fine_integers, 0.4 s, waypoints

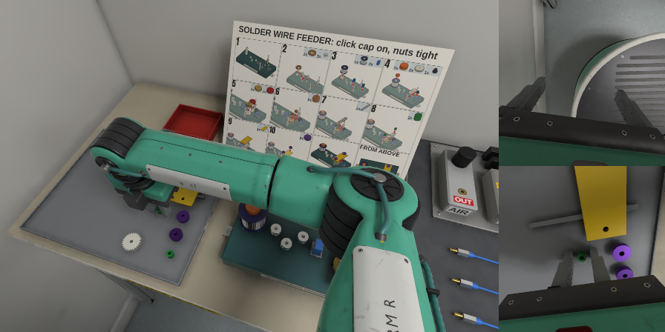R 511 88 877, 0 0 -100, -10 -100 0, 27. L 185 247 432, 16 -1 -99, -20 -98 -2, 110. Camera 262 -185 1434, 58 16 -80, 22 -97 -3
51075,8833,87657,31376,-1503,37,2668,18479,24698,43221,-31105,3156,-2456,11000

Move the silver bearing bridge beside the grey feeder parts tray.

51084,8881,89108,31376,-1623,26,2667,18461,24723,43224,-31091,3175,-2450,11000
